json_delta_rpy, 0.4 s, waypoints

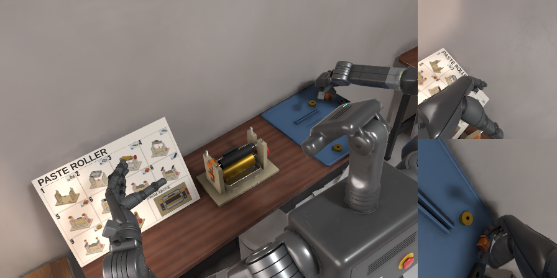R 601 -491 26, 2 -40 -92, 100 7 0, 38, tips 15 20 124, 21 73 126, 3 74 126, -12 74 122, -28 76 109. L 355 365 361, 47 -88 6, -88 -47 -3, 96, tips 15 12 123, 21 -106 124, 4 -106 125, -13 -107 122, -28 -104 102. Base. Camera -253 456 1002, 66 -30 -69, -51 -85 -11

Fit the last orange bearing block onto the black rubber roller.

{"right": {"position": {"x": -0.8, "y": 0.2, "z": -0.3}, "grip": 0.30, "thumb": {"thumb_x": 0.0, "thumb_y": 5.0, "thumb_z": 1.0}, "index": {"index_x": 0.0, "index_y": -6.0, "index_z": 0.0}, "middle": {"middle_x": 1.0, "middle_y": -6.0, "middle_z": 0.0}, "ring": {"ring_x": 0.0, "ring_y": -5.0, "ring_z": 0.0}, "little": {"little_x": 0.0, "little_y": -4.0, "little_z": 0.0}}, "left": {"position": {"x": -0.3, "y": 0.0, "z": 0.0}, "rotation": {"roll": 0.0, "pitch": -0.1, "yaw": 0.0}}, "base": {"forward": -0.2, "left": 0.0, "turn_left": 0.0}}
